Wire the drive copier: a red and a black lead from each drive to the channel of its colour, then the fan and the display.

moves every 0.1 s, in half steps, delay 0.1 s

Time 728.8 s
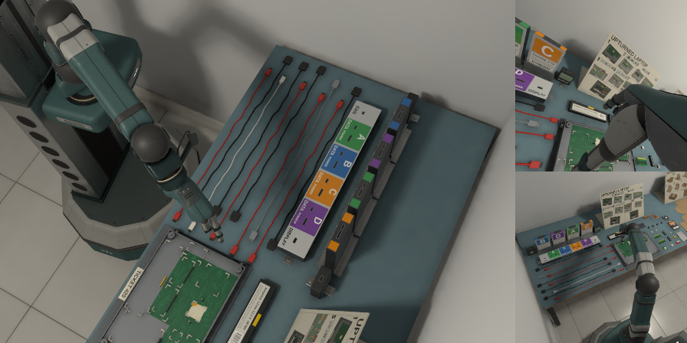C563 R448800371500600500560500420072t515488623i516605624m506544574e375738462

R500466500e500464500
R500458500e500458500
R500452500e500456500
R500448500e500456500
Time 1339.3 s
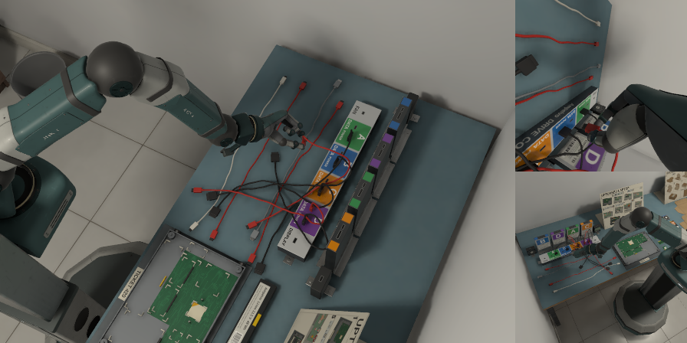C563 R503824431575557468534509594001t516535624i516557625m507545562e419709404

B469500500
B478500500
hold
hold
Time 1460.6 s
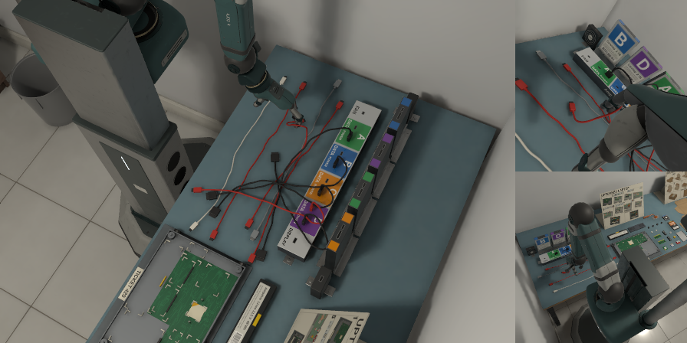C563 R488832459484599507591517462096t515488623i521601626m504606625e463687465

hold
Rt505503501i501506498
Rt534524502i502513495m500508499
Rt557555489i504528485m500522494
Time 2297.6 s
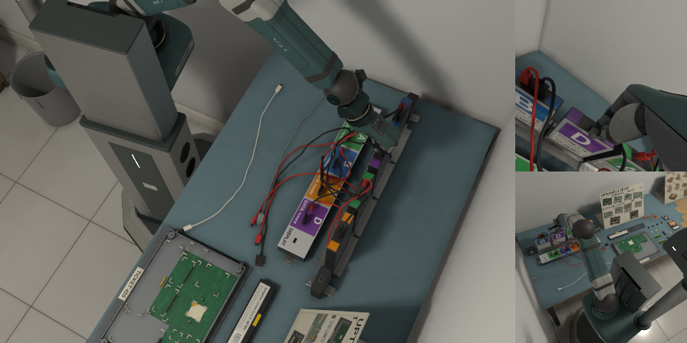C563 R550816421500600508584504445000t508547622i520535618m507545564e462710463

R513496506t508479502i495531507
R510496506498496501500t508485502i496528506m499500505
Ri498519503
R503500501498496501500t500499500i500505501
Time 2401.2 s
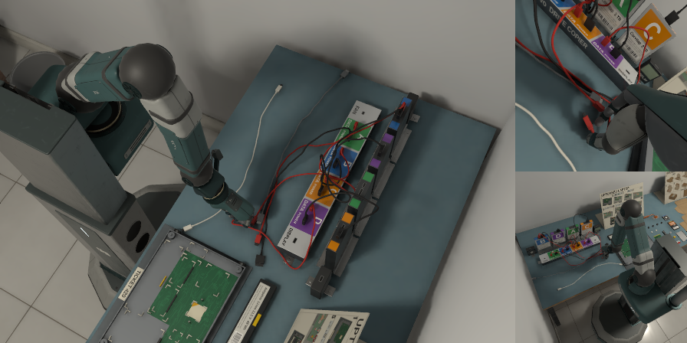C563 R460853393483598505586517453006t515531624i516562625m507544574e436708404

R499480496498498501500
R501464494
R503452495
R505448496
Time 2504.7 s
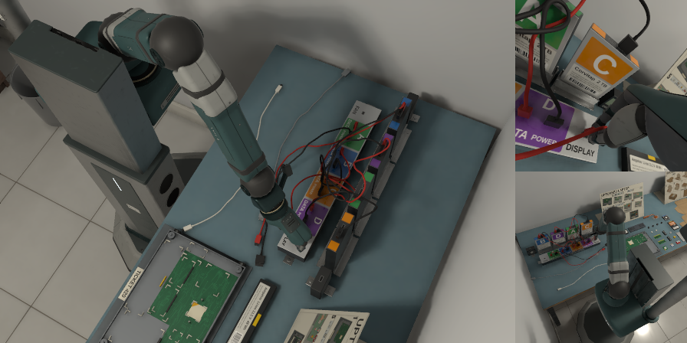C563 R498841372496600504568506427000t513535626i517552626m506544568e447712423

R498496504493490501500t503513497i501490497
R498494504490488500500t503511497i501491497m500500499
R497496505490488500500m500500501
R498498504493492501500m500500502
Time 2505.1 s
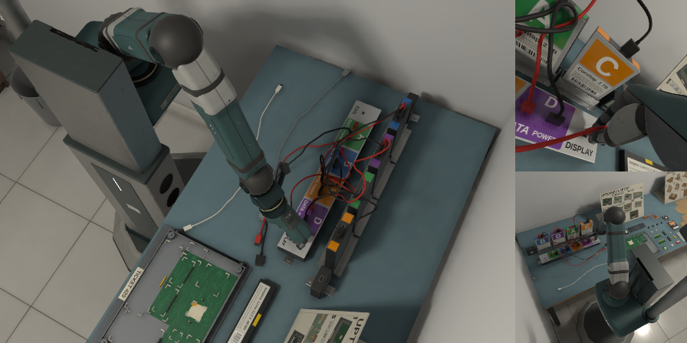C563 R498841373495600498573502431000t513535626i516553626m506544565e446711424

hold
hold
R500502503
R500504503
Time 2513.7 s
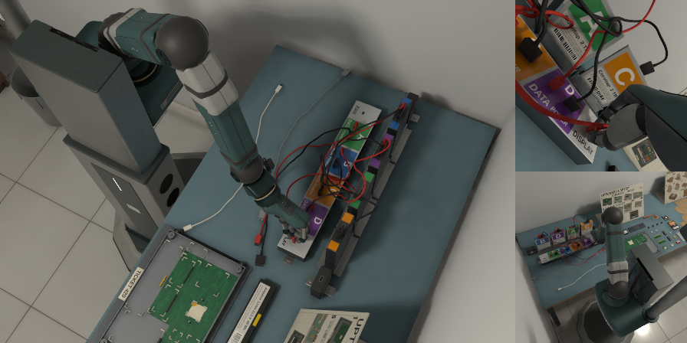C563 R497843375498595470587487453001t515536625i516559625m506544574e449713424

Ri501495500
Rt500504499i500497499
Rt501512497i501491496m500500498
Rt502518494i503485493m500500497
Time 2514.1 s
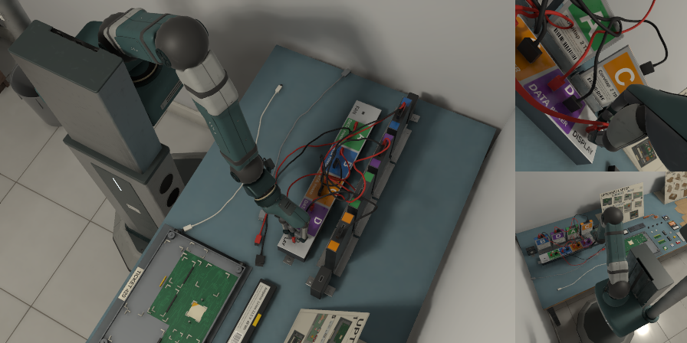C563 R497843375498595470587487453000t515536624i516556626m506544574e449713424

Rt502519493i503484493m500500497
Rm500500497
Rm500500497
Rm500500497
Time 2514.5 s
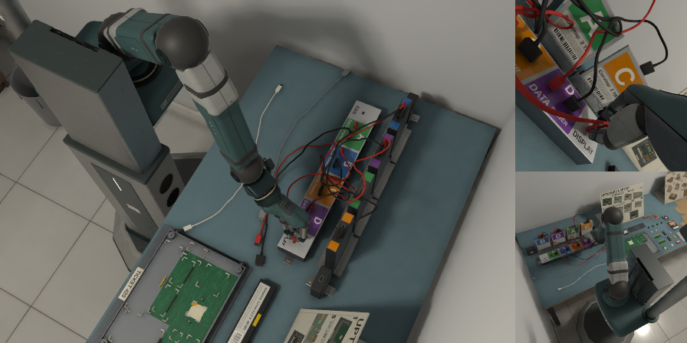C563 R497843375498596470587487453000t515538624i517556625m506544570e449713424

Rm500500497
hold
R502500499m500500497
hold
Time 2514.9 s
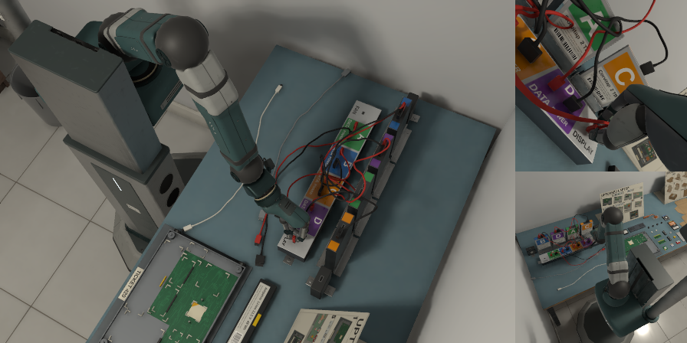C563 R497843375498596470587487453000t515538624i516555625m507544567e449713424

hold
Rm500500497
hold
hold
hold
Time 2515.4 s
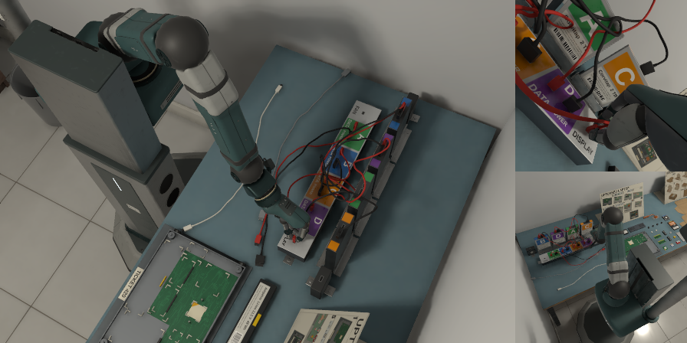C563 R497843375498596470587487453000t515538624i516555625m507544563e449713424

R500496500
R500492500
R500490500
R500492500
R500492500
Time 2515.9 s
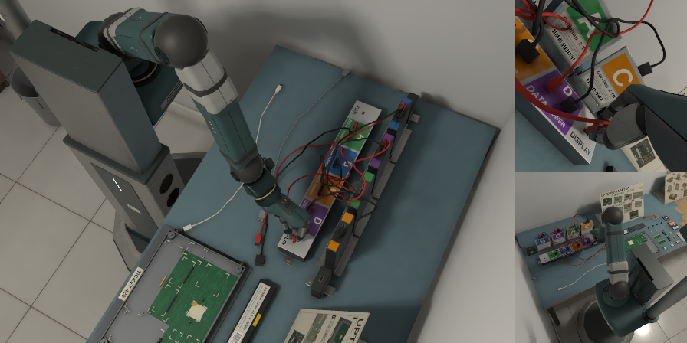C563 R497842375498595470587487453000t515538624i516556625m507544563e448712424

R500492500
hold
hold
hold
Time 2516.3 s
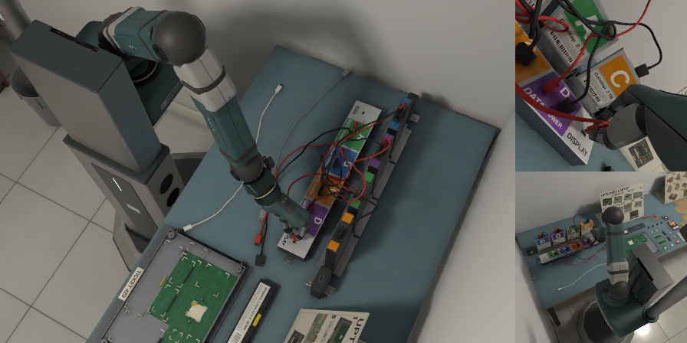C563 R497840375498595470587487453000t515538624i516556625m507544563e448711425

R504486499504500502500
R506470498507500505500
R507456497508500506500
R509446495509500508500
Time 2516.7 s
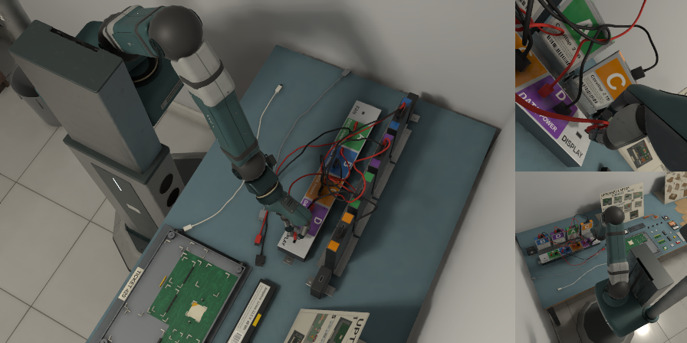C563 R498835374495596474587491452000t515538624i516556625m507544563e446707427

R514434491510500510500
R517422486510500510500
R522416480
R524416473503500503500
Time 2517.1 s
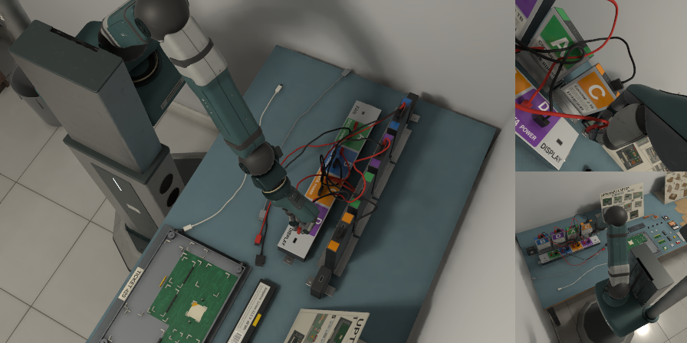C563 R501820372490597480588500452000t515538624i516556625m507544563e440700433

R526416469
R523422471
R515452483
R506482495
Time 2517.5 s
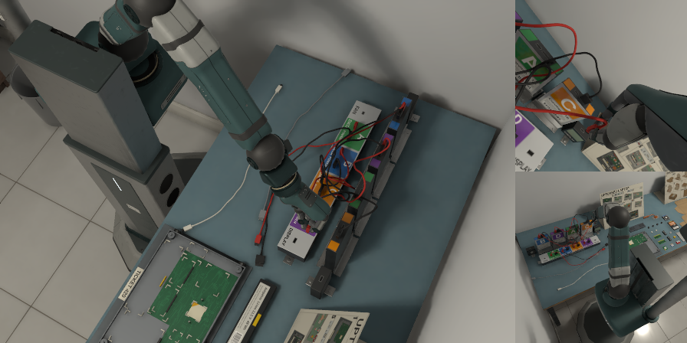C563 R506805367489597481588501452000t515538624i516556625m507544563e437696436

R502498499
hold
hold
hold
B505500500
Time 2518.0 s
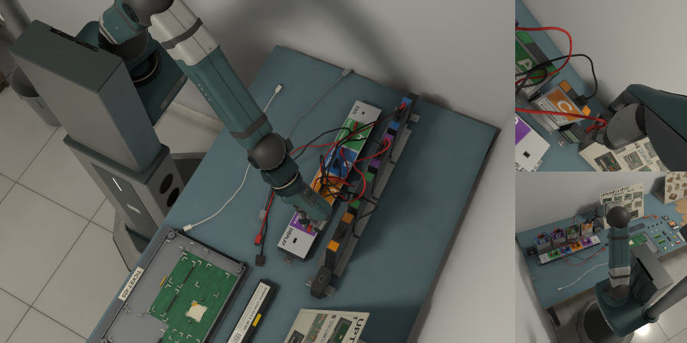C563 R506804366489597480588500452000t515538624i516556625m507544563e437696436

B517500500
B531500500
B540500500
B538500500
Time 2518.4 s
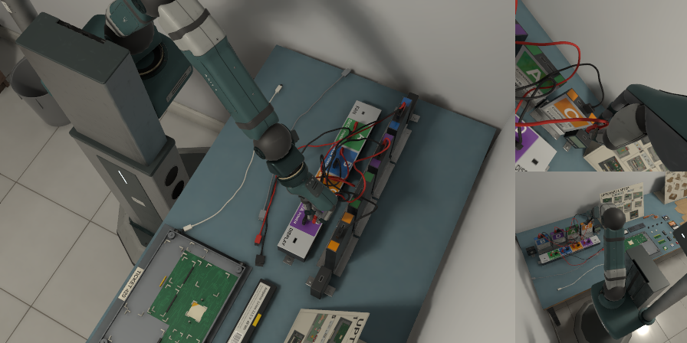C563 R512804376489597480588500452000t515538624i516556625m507544563e442696446

B525500500
hold
hold
hold
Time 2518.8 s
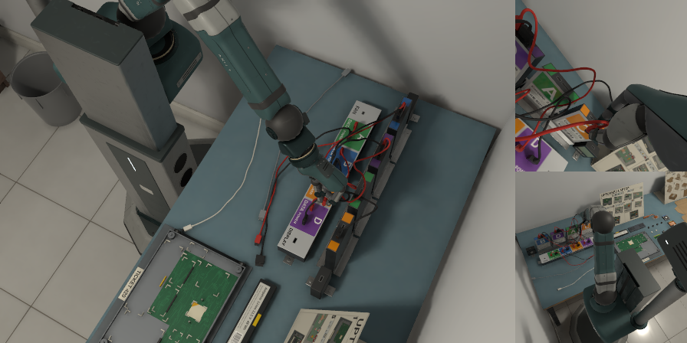C563 R515804381489597480588500452000t515538624i516556625m507544563e446696451

hold
hold
hold
hold
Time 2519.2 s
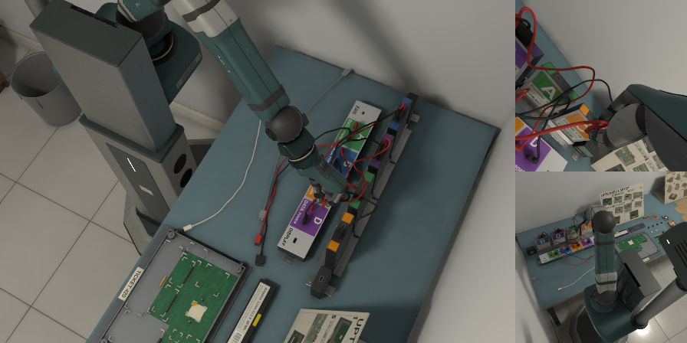C563 R515804381489597480588500452000t515538624i516556625m507544563e446696451

hold
R525502480501506494500
R550508460501510489500
R550520457501508489500
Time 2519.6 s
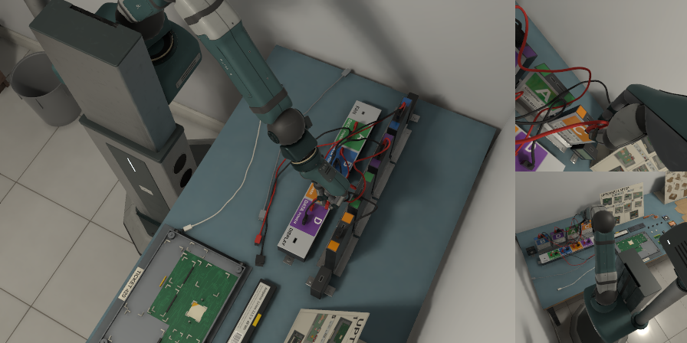C563 R520805377492598481586497449000t515538624i516556625m507544563e448700448

R538528467499506493500
R521530478
R509528485
R502518493
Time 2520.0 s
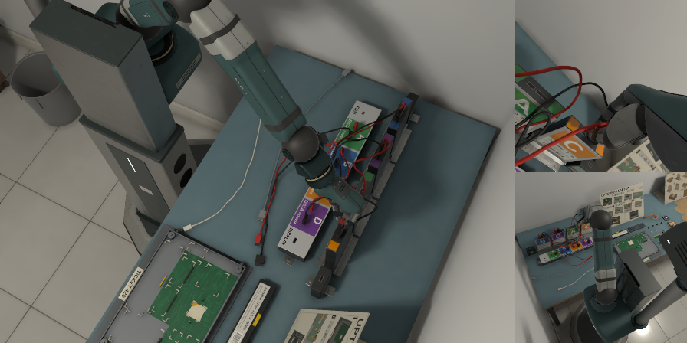C563 R525811372494598482584495446000t515538624i516556625m507544563e453706443

hold
hold
R498500501497498500500t502518493i503483493m500501500
R498502501496496501500t502519493i503482493
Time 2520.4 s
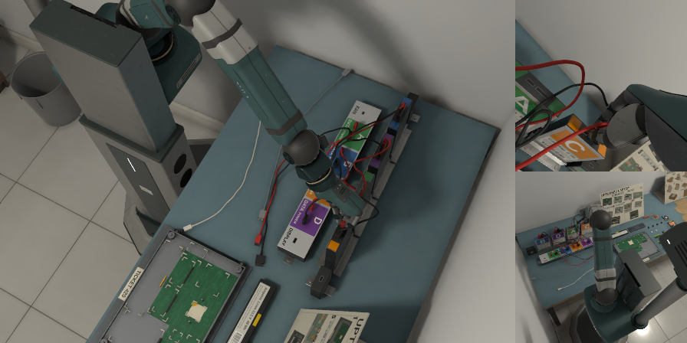C563 R525812372495598481585494447000t515538624i517555625m507544563e453706443

R500502503
R500500503498498501500i503482492
R500502500
R500502500
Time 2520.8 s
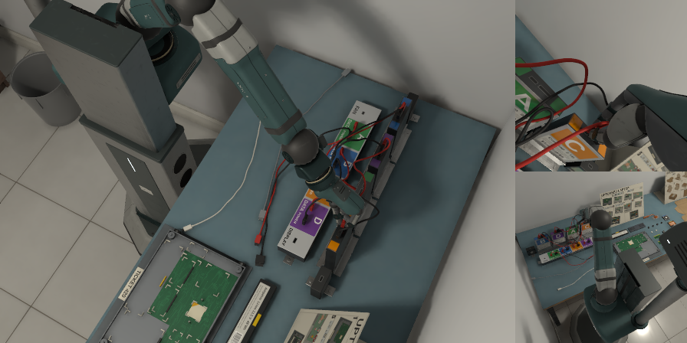C563 R525812372494598479586494449000t514539624i521555625m507545563e453706443

hold
hold
hold
hold
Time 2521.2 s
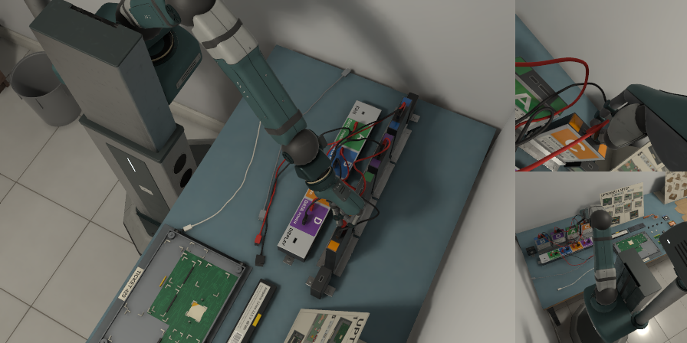C563 R525812372494598479586494449000t511541623i523554625m507545563e454706443

R500502500
hold
R500504500
R500506500
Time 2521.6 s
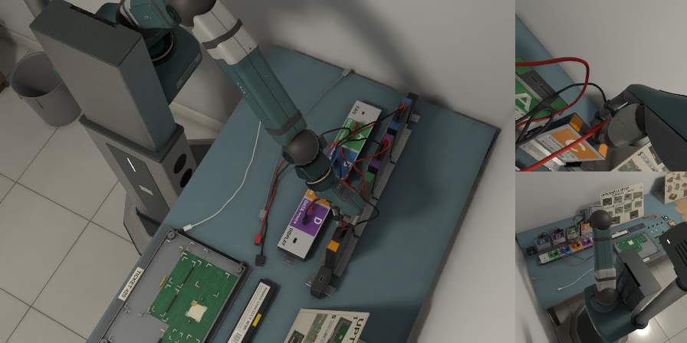C563 R525813372494598479586494449000t511541623i523554625m507545563e454707443

R500506500
R500504500
hold
hold
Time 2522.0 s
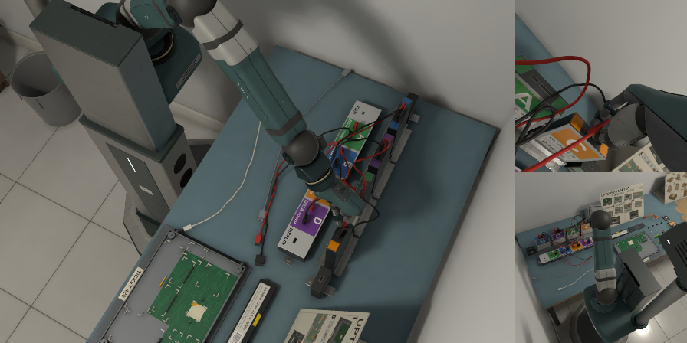C563 R525813372494598479586494449000t510541623i523554625m507545563e454707443

R501504502498496501500t508523490i498478489
R503504500496494501500t508525489i498476488
R501504502496494501500t508525488i499476487
Ri503475487
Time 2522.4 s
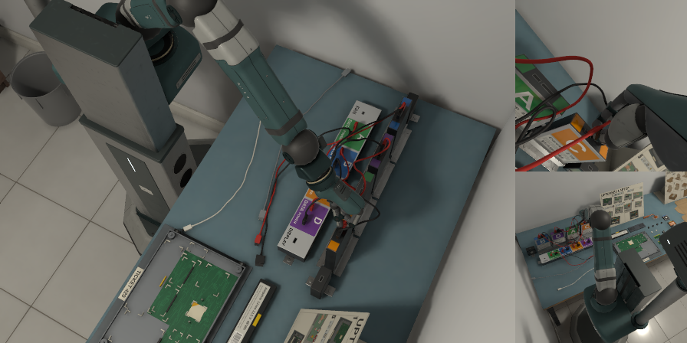C563 R526813372494597476587493451000t508541623i518554625m507545563e454707443

R499502498504504499500
R496502495507510496500
R496502493509512495500
R496502493507510496500
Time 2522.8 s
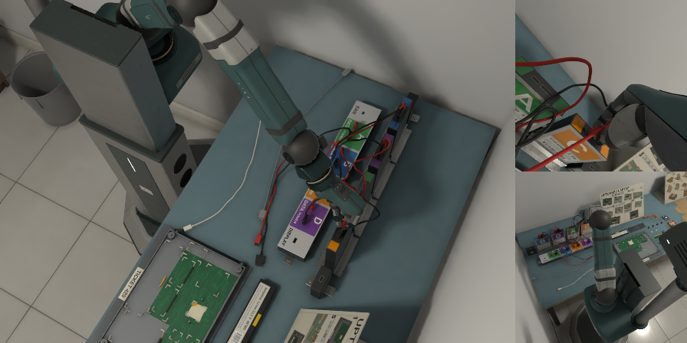C563 R526813372495598480584494447000t507541623i517554625m507545563e454707443

R498504494502504499500
R500504497497496503500
R499504498497494503500
hold
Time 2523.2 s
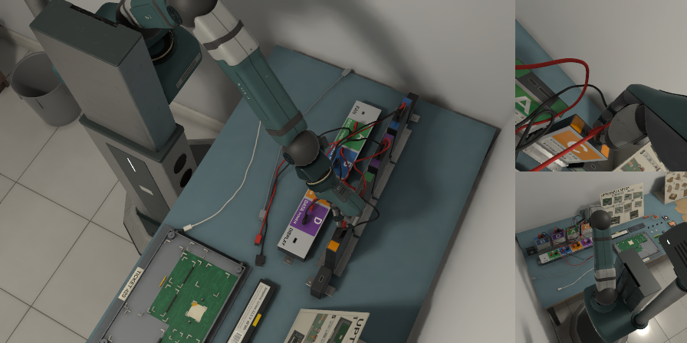C563 R526813372495598480585494447000t507541623i517554625m507545563e454707443

R499504498498498501500
hold
hold
R500504497498498501500t511528487i505473486
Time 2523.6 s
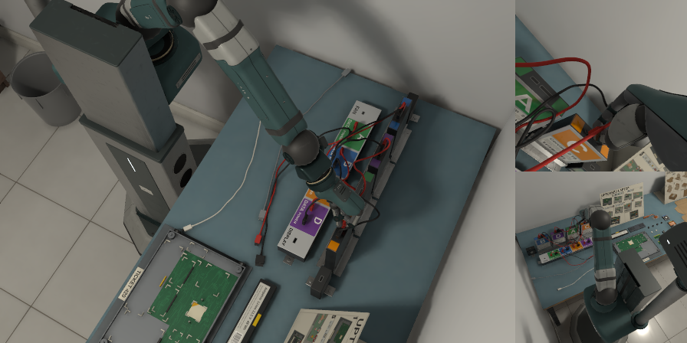C563 R526813372495598479585494448000t507541623i517554625m507545563e454707443

R502504499497496503500t511529486i505472484
R500506500497496503500t511530486
R501506502
R500506500504504499500
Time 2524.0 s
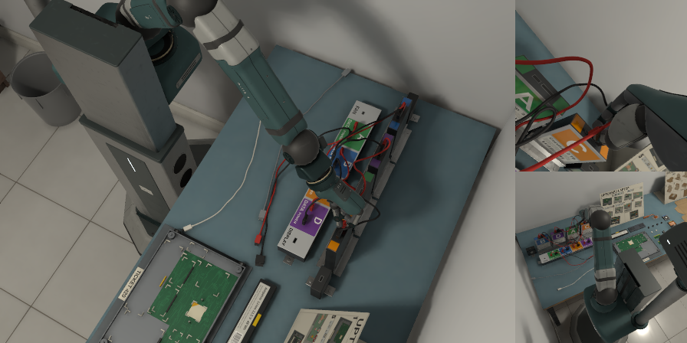C563 R526814372494597478586493450000t507541623i518553625m507545563e454707443

R497506497507510496500
R496506495509512495500
R498508494507510496500
hold
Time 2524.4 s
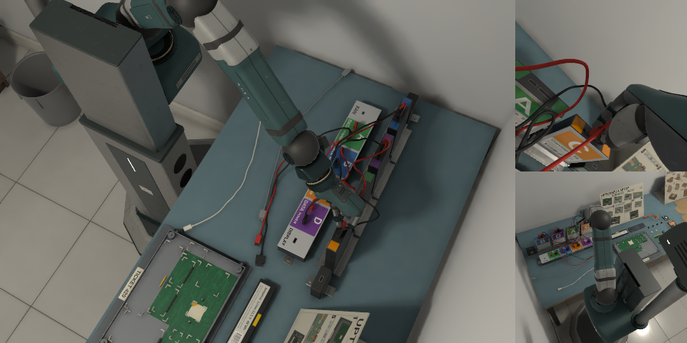C563 R526814372496598483583494444000t506542622i518553624m507545563e454707443

R500508497498498501500
R502510499497494503500
R500510500497496503500
hold
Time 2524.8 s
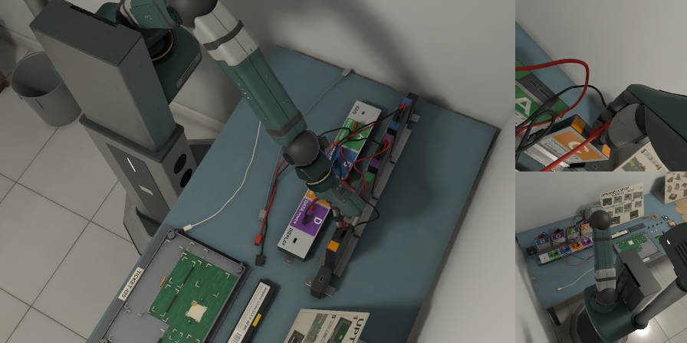C563 R526814372496598481584493446000t506542622i518553624m507545563e454707443

hold
R502508499t512527488i504475487
R500506500t512524490i503477489
R500504500t512522491i503479490
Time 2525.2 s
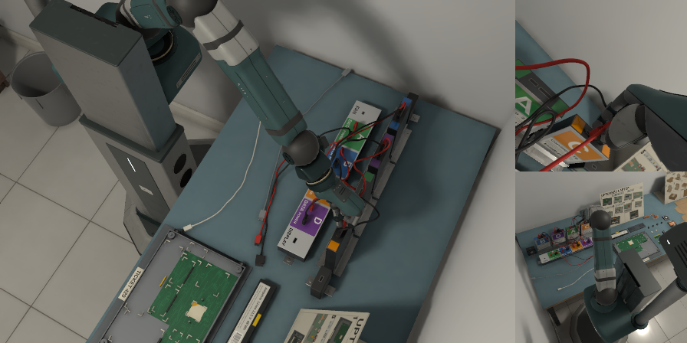C563 R526814372496598481584493446000t506542622i517553625m507545563e454707443

R500502500t511520493i503480491
Rt511519493i503481491
Rt511519493i503482492
Rt511519493
